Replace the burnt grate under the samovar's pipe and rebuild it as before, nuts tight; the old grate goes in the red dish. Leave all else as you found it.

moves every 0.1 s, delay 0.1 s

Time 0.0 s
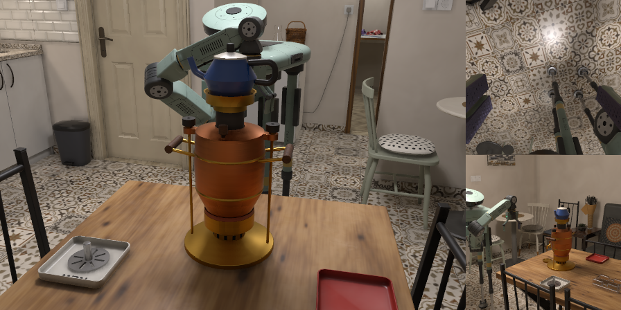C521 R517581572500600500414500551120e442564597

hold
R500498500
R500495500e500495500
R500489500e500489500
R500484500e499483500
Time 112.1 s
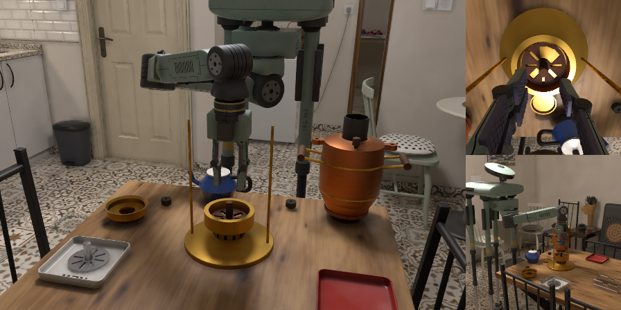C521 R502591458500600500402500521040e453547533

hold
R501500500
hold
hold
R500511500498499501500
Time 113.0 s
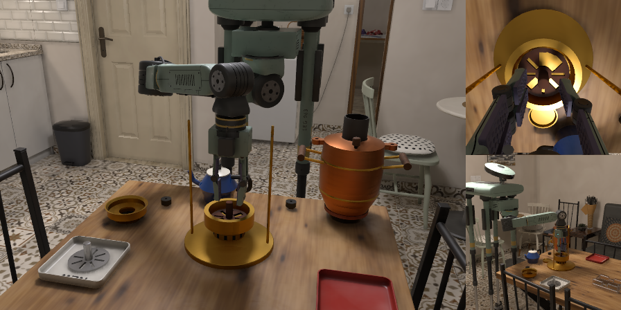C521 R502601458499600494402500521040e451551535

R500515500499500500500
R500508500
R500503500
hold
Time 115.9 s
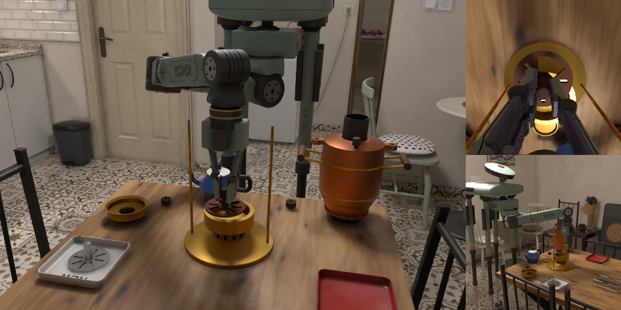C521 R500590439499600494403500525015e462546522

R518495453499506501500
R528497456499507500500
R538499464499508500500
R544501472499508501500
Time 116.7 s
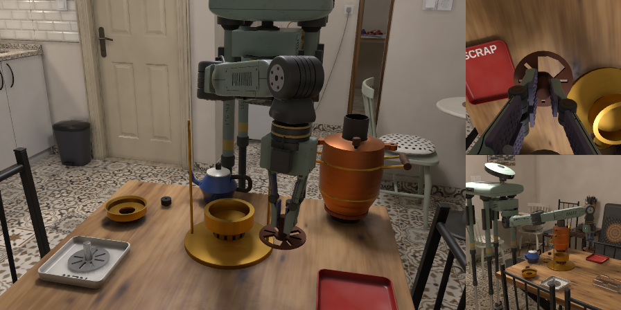C521 R531590414497600494411500546015e499546499

R551508486499508500500
R548513487499508500500
R544521488500508500500
R537527490500507500500
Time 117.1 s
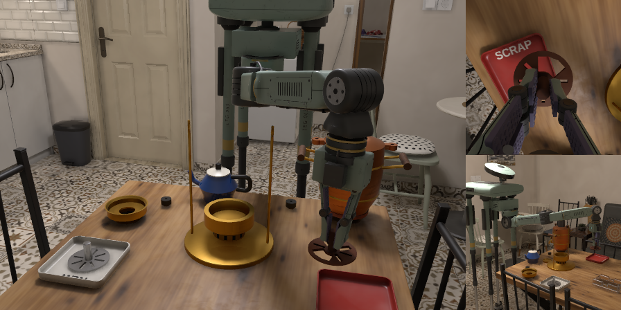C521 R552596408496600495417500556015e520549494

R528527494499505500500
R518521496499503500500
R508511498
R503504499500501500500
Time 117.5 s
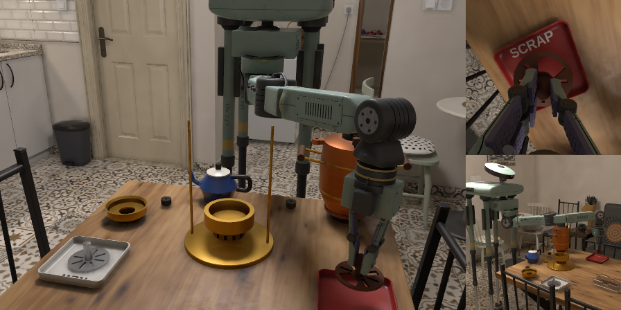C521 R561605406496600495420500560015e529554493

hold
hold
R500508501
R499517502
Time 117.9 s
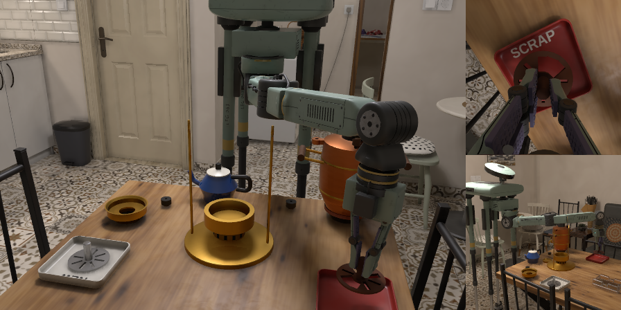C521 R561606406495600494420500561015e529554493

R498523502
R499522502
R499518502
R499513502
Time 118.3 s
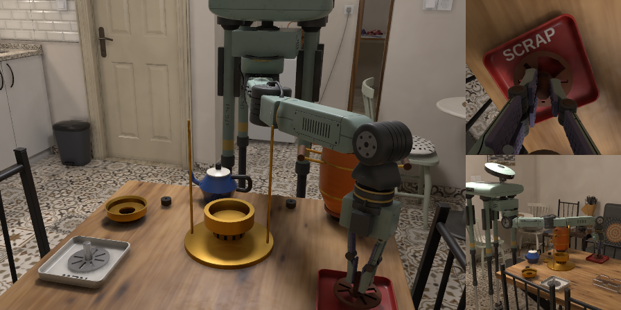C521 R560615407495600495420500561015e525559492

R500510501
R500508500
hold
R500501500500500500525
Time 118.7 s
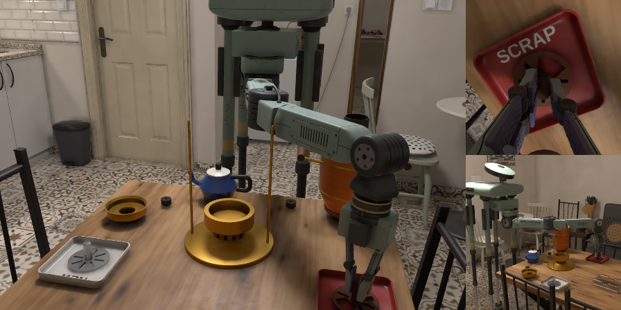C521 R560619407496600495420500561015e524560492

R500500500
hold
hold
hold
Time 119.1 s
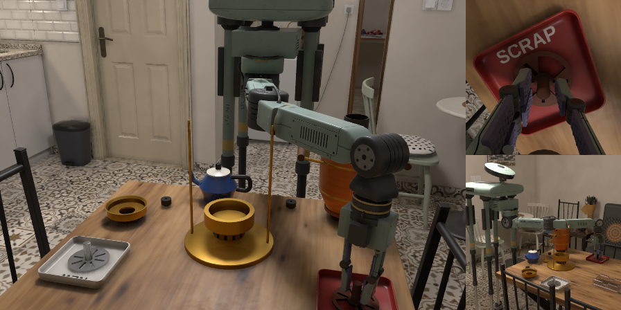C521 R560619407496600495420500561033e524560492

hold
hold
hold
R500488500
R499474500
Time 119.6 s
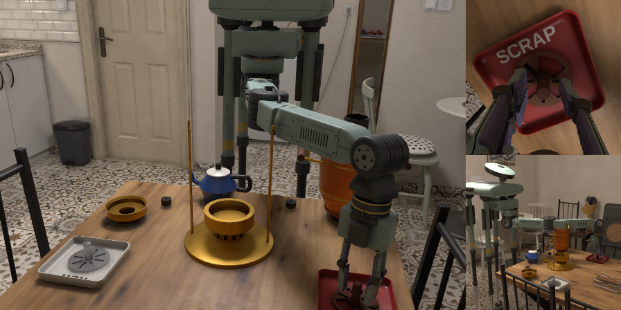C521 R560618407495600495420500561040e524560492

R493460502
R484454504
R470455506
R460461509501500499500
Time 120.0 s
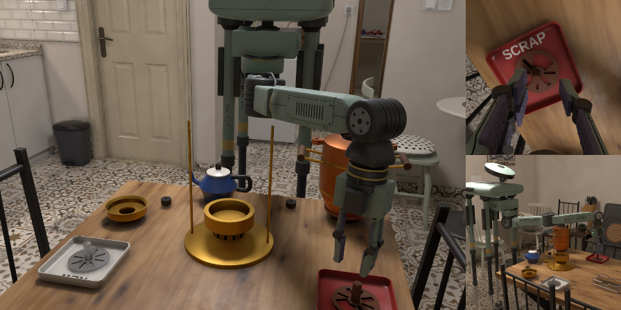C521 R553600409495600494420500561040e519551494

R454469511
R452473511
R449478512501500500500
R448484513
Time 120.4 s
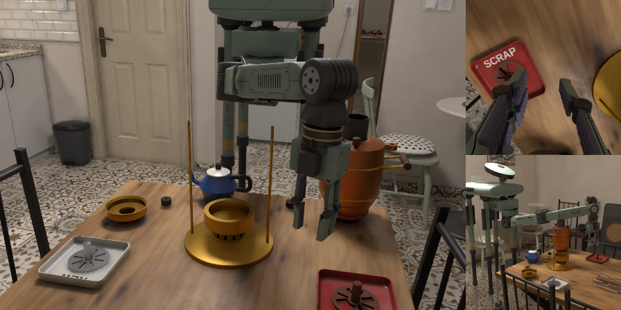C521 R533588413496600495420500560040e502544498

R445490514501500499500
R444495514501500499500
R444499514
R445500514502500500500
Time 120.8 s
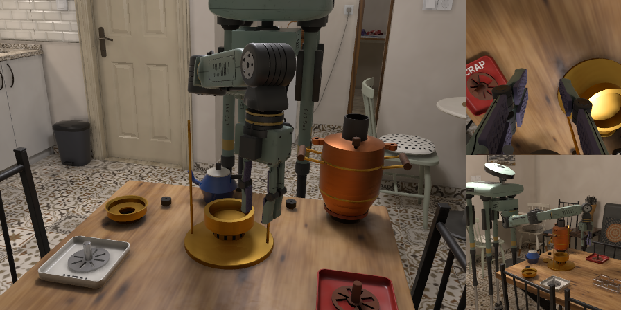C521 R509585419497600496420500560040e485543506

R445500514
R444500514501500499500
R444500514
R444501514501500500500
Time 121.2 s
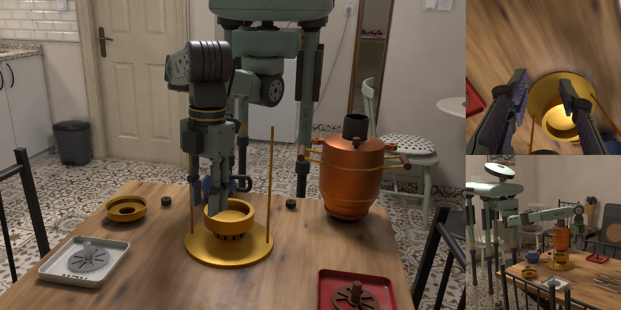C521 R486585424499600497420501560040e473543513

R443501514501500500500
R444502514
R446506514501500500500
R447511514501500500500
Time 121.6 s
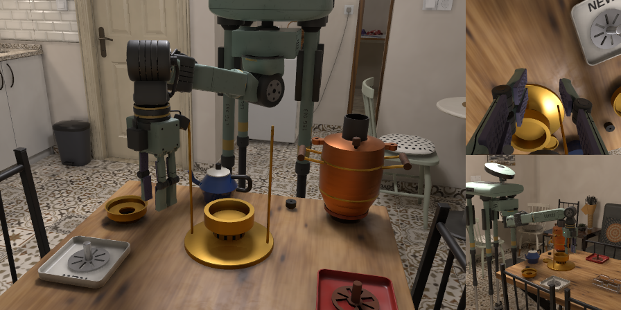C521 R462586430499600498420500560040e465544519

R447517513
R448521512501500500500
R453526511
R456530510
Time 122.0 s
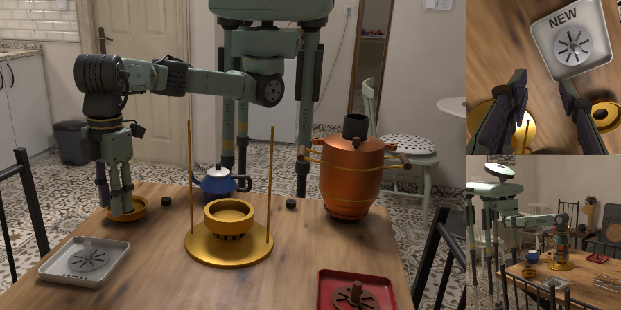C521 R441595435500600500420500560040e461549522

R465528508500500500500
R476521505
R487512503
hold
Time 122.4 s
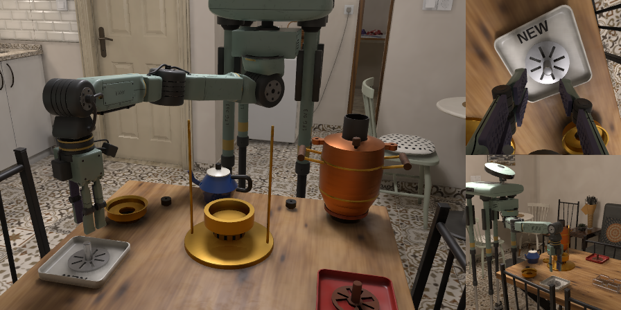C521 R430604438500600500420500560040e460553522

R500500500
hold
R500501500
R500508500
